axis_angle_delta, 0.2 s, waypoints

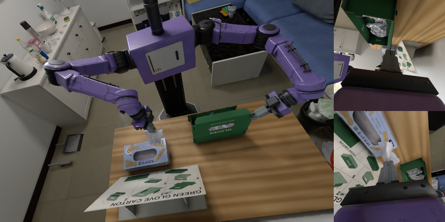R 464 -181 213, 17 14 -98, -88 46 -9, 2. L 554 265 189, -9 -76 -64, 99 -15 3, 1. Base. Camera 810 -78 818, -57 -1 -82, 26 95 -20

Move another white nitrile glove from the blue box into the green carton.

right position: -2.6 5.8 0.1; rotation: 0.31 -0.75 0.58 4.3; gripper: 0.1
left position: 0.0 0.0 0.0; rotation: 0.75 -0.66 0.04 0.1; gripper: 0.0
base: 0.0 0.0 0.0
